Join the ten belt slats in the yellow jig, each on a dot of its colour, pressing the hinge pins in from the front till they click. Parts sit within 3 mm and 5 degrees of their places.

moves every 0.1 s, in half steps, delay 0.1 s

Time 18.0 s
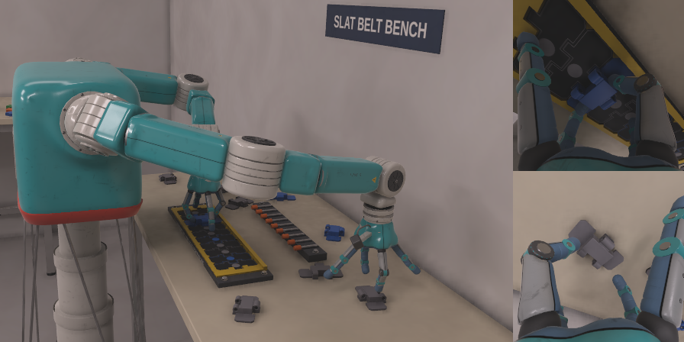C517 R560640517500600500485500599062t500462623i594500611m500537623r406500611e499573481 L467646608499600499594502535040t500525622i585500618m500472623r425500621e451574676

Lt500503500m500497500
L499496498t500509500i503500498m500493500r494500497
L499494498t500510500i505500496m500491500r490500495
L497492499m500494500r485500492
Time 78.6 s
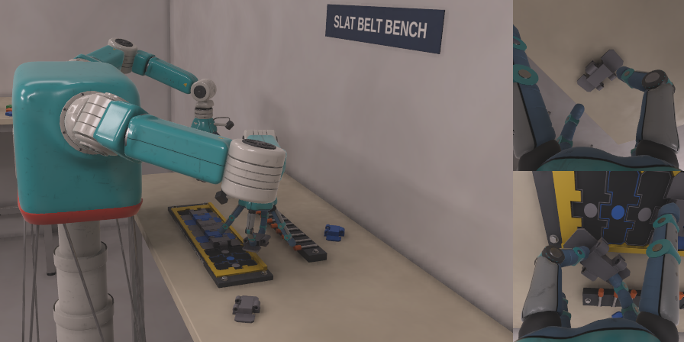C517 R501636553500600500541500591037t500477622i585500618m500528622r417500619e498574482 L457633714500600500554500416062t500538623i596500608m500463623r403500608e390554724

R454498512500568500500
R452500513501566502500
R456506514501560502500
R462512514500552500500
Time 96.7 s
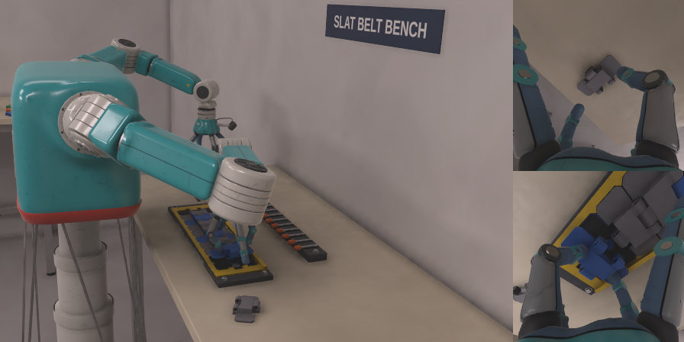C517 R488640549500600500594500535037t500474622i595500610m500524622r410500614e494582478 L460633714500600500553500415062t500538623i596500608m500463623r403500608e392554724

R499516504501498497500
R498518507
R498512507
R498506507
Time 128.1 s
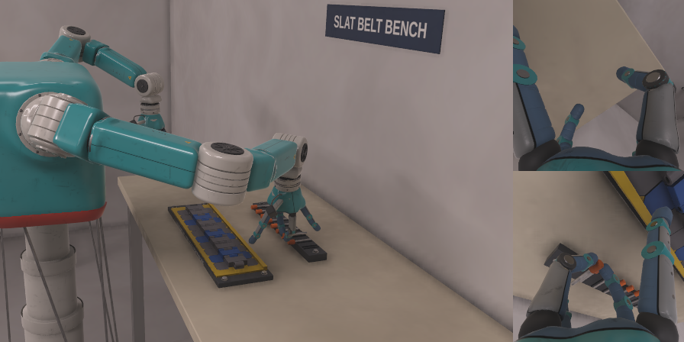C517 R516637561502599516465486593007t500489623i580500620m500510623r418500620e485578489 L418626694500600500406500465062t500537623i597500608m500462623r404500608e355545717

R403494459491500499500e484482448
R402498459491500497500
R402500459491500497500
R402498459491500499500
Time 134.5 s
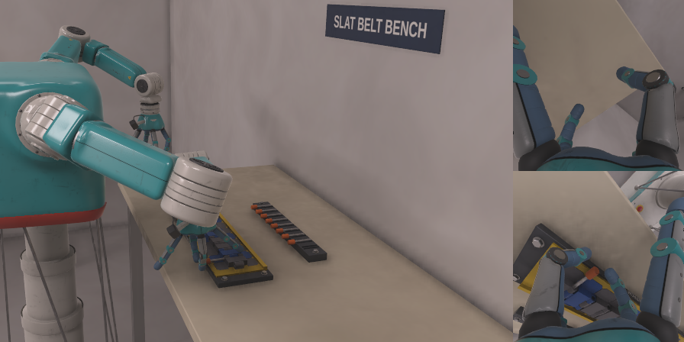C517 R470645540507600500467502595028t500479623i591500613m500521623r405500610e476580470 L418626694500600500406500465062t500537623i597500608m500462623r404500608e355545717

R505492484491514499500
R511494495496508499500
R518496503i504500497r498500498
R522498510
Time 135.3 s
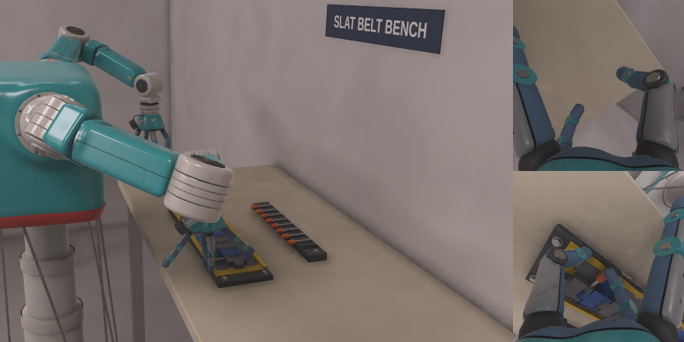C517 R476645539507600495474507596027t500479624i593500611m500520623r405500610e477579471 L418626694500600500406500465062t500537623i597500608m500462623r404500608e355545717

R542496514
R528498510
Rm500502501
R518498503501504496500
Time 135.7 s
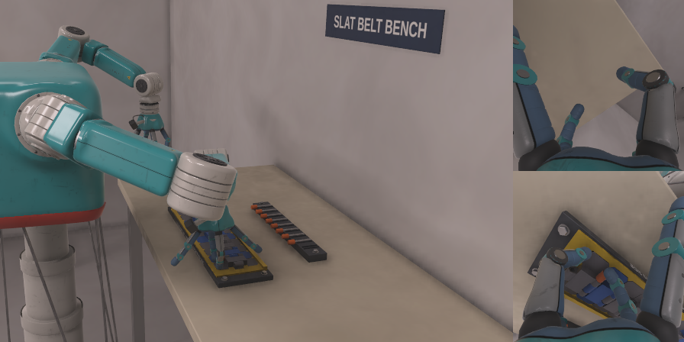C517 R480645541507600495473507596027t500479624i593500612m500519623r405500610e478579473 L418626694500600500406500465062t500537623i597500608m500462623r404500608e355545717

Rm500503501
R516496503
R504494499m500504501
R492492494
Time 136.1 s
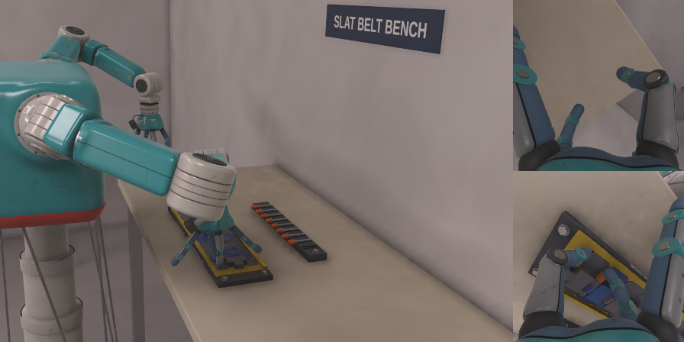C517 R480644541507600495474507596027t500479624i593500611m500520623r405500610e478579473 L418626694500600500406500465062t500537623i597500608m500462623r404500608e355545717

R490486495
R495478497m500502501
R509468508502500499500m500499500
R522466518503498501500
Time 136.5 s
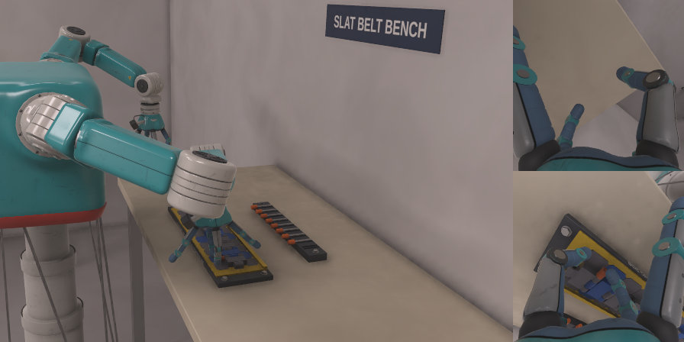C517 R479641541509600495475507597031t500479624i593500611m500523624r405500610e478577472 L418626694500600500406500465062t500537623i597500608m500462623r404500608e355545717

R544476534505498503500
R563486549509496503500
R577492558513494502500m500499500e518498538
R579496559513494502500
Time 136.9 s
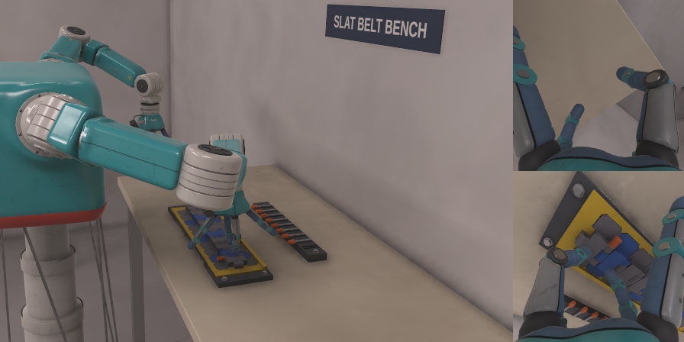C517 R490637549507600500473501596029t500479624i593500611m500522623r405500610e481576476 L418626694500600500406500465062t500537623i597500608m500462623r404500608e355545717

R579496559514494504500
R579496559514494504500
R580498561514494504500
R577500560513494502500
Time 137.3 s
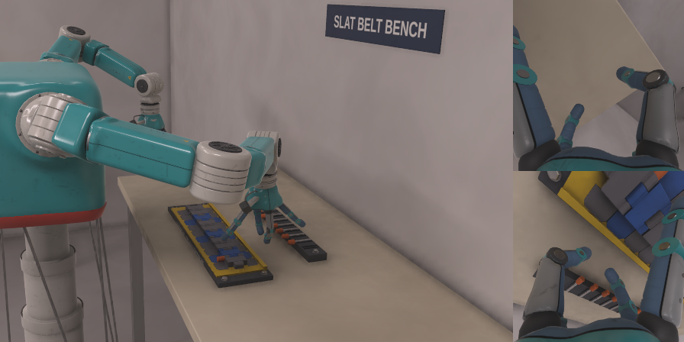C517 R508637562503599511468491594029t500479624i593500611m500521623r405500610e484577486 L418626694500600500406500465062t500537623i597500608m500462623r404500608e355545717

R566508551511496501500
R552516538507496502500
R530520522504498501500
R513518508
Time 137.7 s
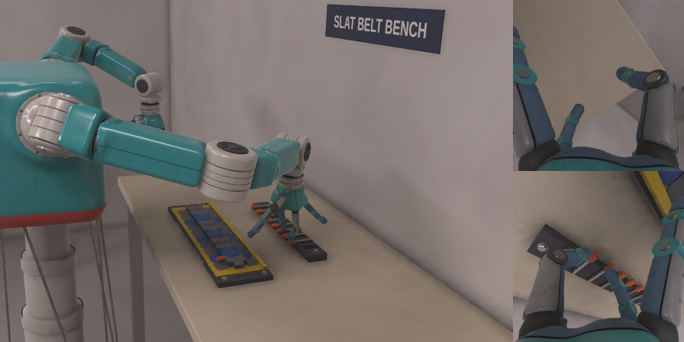C517 R521640572500599517465484592029t500479624i593500611m500521623r405500610e487580499 L418626694500600500406500465062t500537623i597500608m500462623r404500608e355545717

R503512501502500499500
hold
hold
hold
hold
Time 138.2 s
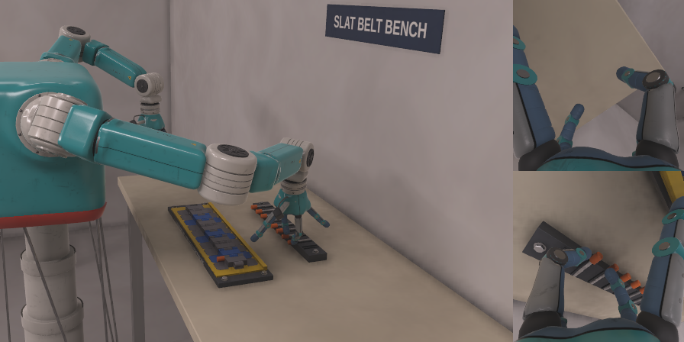C517 R522642573500598518465483592029t500479624i593500611m500521623r405500610e487582501 L418626694500600500406500465062t500537623i597500608m500462623r404500608e355545717

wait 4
R498508501t500506500m500494500
R498520501
R498520501t500506500m500494500
R499510503t500506499m500494499
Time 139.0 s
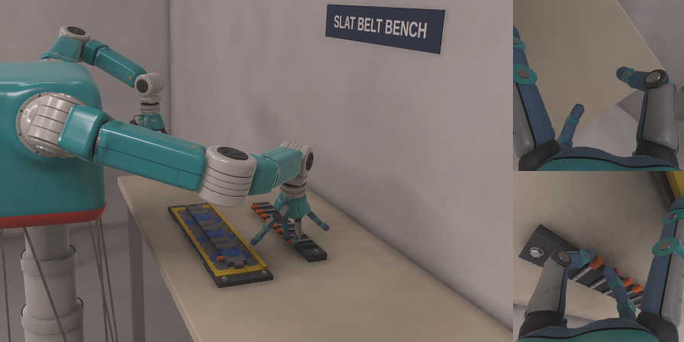C517 R522645573500598518465483592019t500484624i593500611m500517624r405500610e486583501 L418626694500600500406500465062t500537623i597500608m500462623r404500608e355545717

Rt500506500m500494500
Rt500505500m500494500r499500499
R499498498t500505500m500494500
Rt500503498m500495497
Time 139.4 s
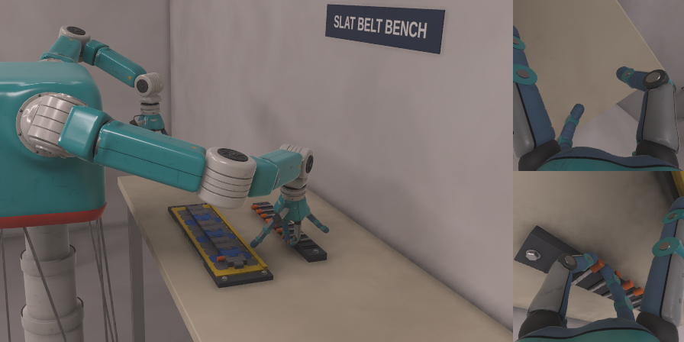C517 R522646573500598518465483592009t500489624i593500611m500512624r405500610e486584502 L418626694500600500406500465062t500537623i597500608m500462623r404500608e355545717

Rt500506496i501500499m500490494r501500500
Rt500509494i498500502m500485490r503500503
Ri496500504m500486492r505500504
Rt500510495i495500504m500486492r505500504
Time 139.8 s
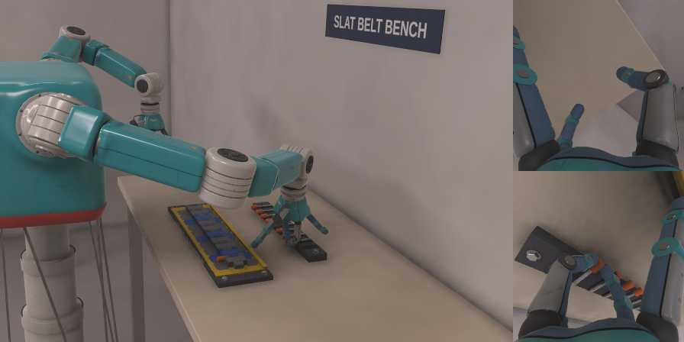C517 R522646573500598518465483592007t500490623i591500613m500510623r409500613e486584501 L418626694500600500406500465062t500537623i597500608m500462623r404500608e355545717

Ri495500503r505500503
Ri496500503r504500503
R497494499i496500502r504500502
R497488499i496500503r504500503
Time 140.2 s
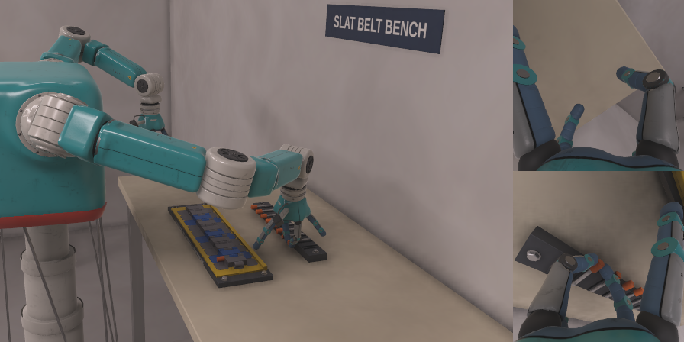C517 R522646573500598518465483592007t500490623i586500617m500510623r414500617e486584501 L418626694500600500406500465062t500537623i597500608m500462623r404500608e355545717

R498480501
R496474499
R484464495i501500499r499500500
R469458487497500499500
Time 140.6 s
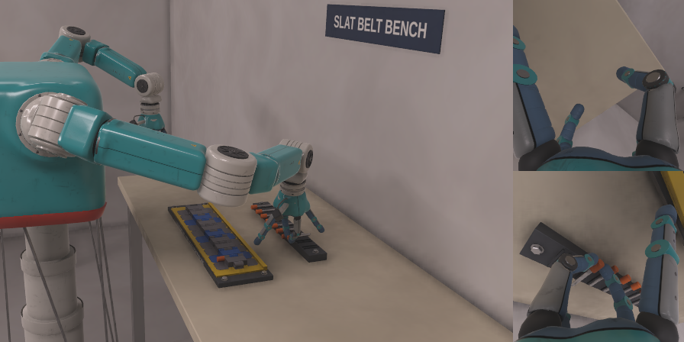C517 R521642573500598518465483592007t500490623i583500619m500510623r417500619e486583501 L418626694500600500406500465062t500537623i597500608m500462623r404500608e355545717

R444464475495500497500
R421478468495500497500e493484450
R407490462493500498500e490486449
R404496461491500499500e490490455
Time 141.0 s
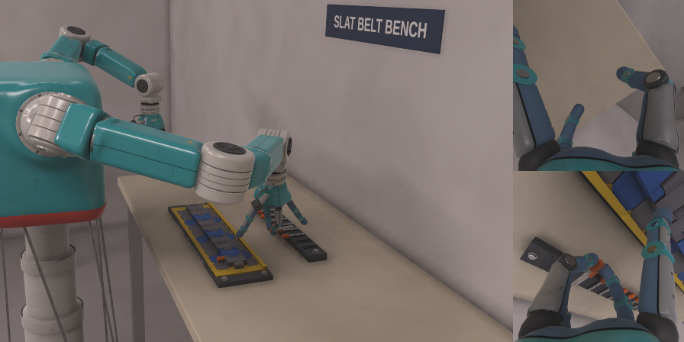C517 R508636568502599515465487593007t500490623i581500620m500510623r417500619e486579492 L418626694500600500406500465062t500537623i597500608m500462623r404500608e355545717

R402500461491500499500
R403498463491500499500
R402496461491500497500
R404498461491500497500
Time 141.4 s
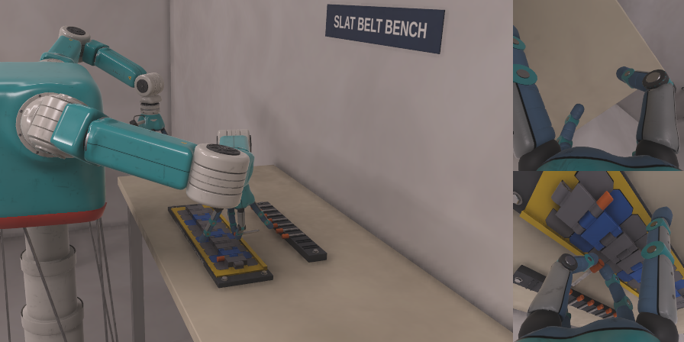C517 R488636560504600509465493593007t500490623i581500620m500510623r417500619e483577484 L418626694500600500406500465062t500537623i597500608m500462623r404500608e355545717

R413502464493500498500
R423506469496500499500
R441514479496500499500
R460522485
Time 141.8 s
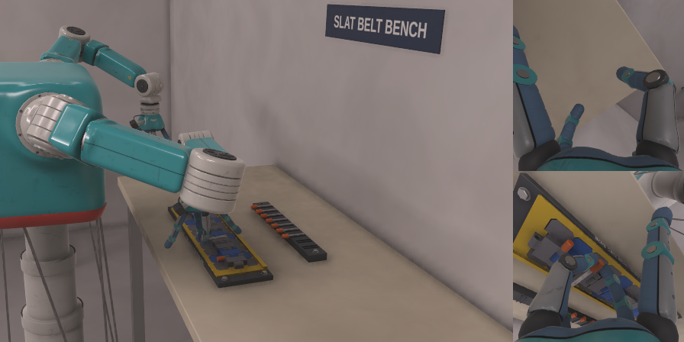C517 R470637552506600504465498594007t500490623i581500620m500510623r417500619e482579480 L418626694500600500406500465062t500537623i597500608m500462623r404500608e355545717

R476522491498500501500
R486520494
R493510498
hold
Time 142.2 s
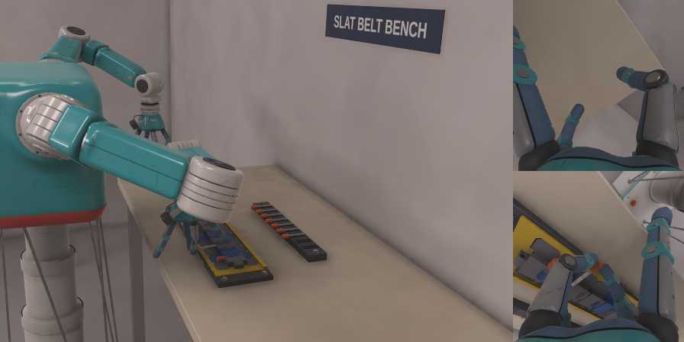C517 R465642551506600503465500594007t500490623i581500620m500510623r417500619e481582480 L418626694500600500406500465062t500537623i597500608m500462623r404500608e355545717

hold
hold
Ri502500499
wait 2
R497498499i502500499
Ri502500499
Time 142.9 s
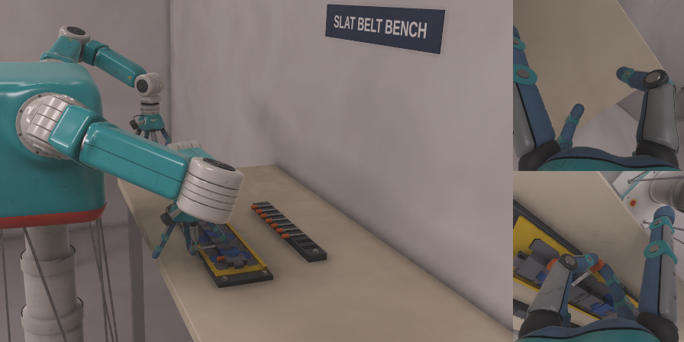C517 R465642551506600503465500594007t500490623i582500619m500510623r417500619e481583480 L418626694500600500406500465062t500537623i597500608m500462623r404500608e355545717

Ri502500499
Ri502500499
Ri502500499
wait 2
R503508501498500501500
R505518503
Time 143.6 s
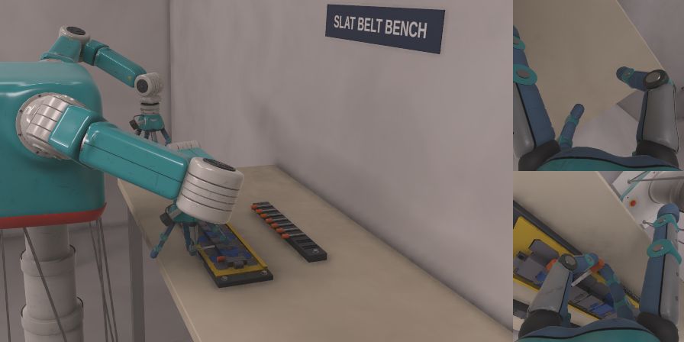C517 R465642551506600503465500594007t500490623i585500618m500510623r417500619e481583480 L418626694500600500406500465062t500537623i597500608m500462623r404500608e355545717

R505518503499500503500
R504508501
R504504501i502500499r498500499
R507504502
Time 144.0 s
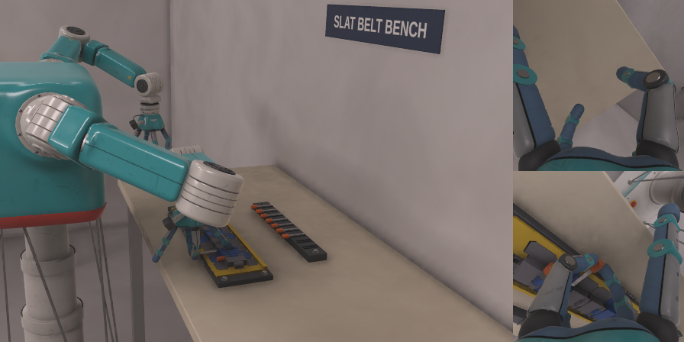C517 R466645551506600502465500594007t500490623i585500618m500510623r416500618e481584481 L418626694500600500406500465062t500537623i597500608m500462623r404500608e355545717

R507502502i502500498r498500499
R507500502r498500499
R509500501r498500498
R509498503i502500499
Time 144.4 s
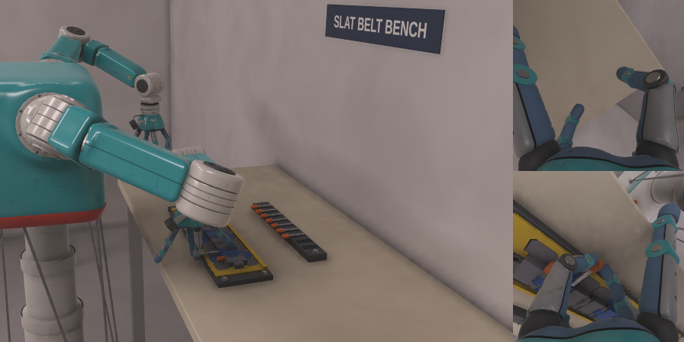C517 R467646552506600502465500594007t500490623i585500618m500510623r414500617e481584481 L418626694500600500406500465062t500537623i597500608m500462623r404500608e355545717

R512496505
R512496505r497500498
Rr496500497
Ri502500499r496500497
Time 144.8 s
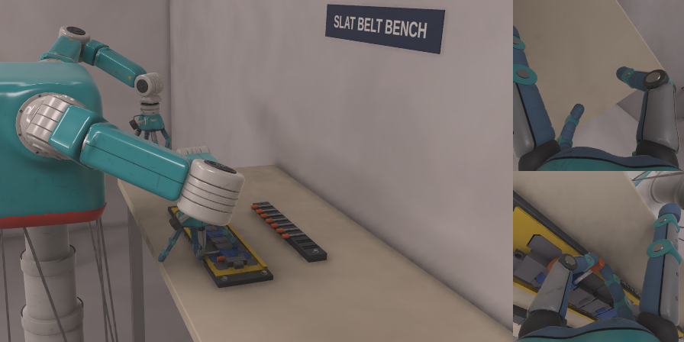C517 R469646552505600501465500594007t500490623i586500617m500510623r411500614e481584481 L418626694500600500406500465062t500537623i597500608m500462623r404500608e355545717

R507498502r498500498
Ri502500498r498500498
Rr498500498
R504496501
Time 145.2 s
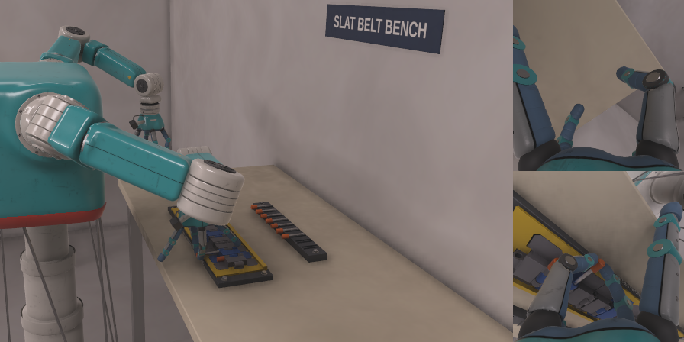C517 R469646552504600501465500594007t500490623i586500617m500510623r408500612e481584481 L418626694500600500406500465062t500537623i597500608m500462623r404500608e355545717

hold
hold
R507496502
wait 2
R504496501
hold
